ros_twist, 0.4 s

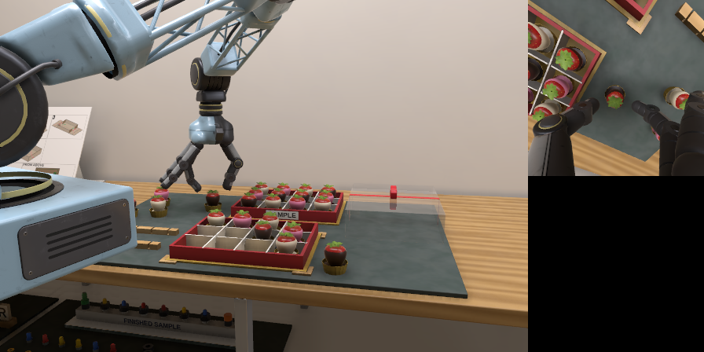R 709 209 85, -2 2 -100, -76 65 3, 55, tips 0 -41 176, 30 121 161, 0 38 178, -30 121 161. Camera -206 -567 353, 81 54 -21, 55 -83 -2

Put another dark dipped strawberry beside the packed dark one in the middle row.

twist: {linear: {x: 0.001, y: 0.000, z: -0.011}, angular: {x: 0.00, y: 0.00, z: 0.00}}
gripper: {position: 0.050}
thumb: {thumb_x: 0.000, thumb_y: 0.010, thumb_z: 0.000}
index: {index_x: 0.000, index_y: 0.000, index_z: 0.000}
middle: {middle_x: 0.000, middle_y: -0.010, middle_z: 0.000}
ring: {ring_x: 0.000, ring_y: 0.004, ring_z: -0.005}
